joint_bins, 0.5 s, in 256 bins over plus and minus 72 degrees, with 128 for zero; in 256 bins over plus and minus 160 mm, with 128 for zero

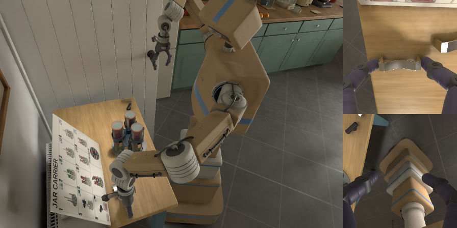R joints 136 29 -110 128 -67 33 -33, 296 -200 286, 0 0 -100, -75 -66 0, 64, tips 0 -41 146, 0 40 147. L joints 92 57 -123 81 -58 5 -129, 376 481 26, 0 0 -100, 43 -90 0, 58, tips 0 37 146, 0 -37 147. Torso joints 533. Base. Camera 272 860 955, -5 -71 -70, -99 -3 10

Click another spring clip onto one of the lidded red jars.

128 128 128 128 128 128 128 130 128 128 128 128 128 128 130 129 128 130 126 128 129 77 128 101 118 128 166 110 128 128 128 128
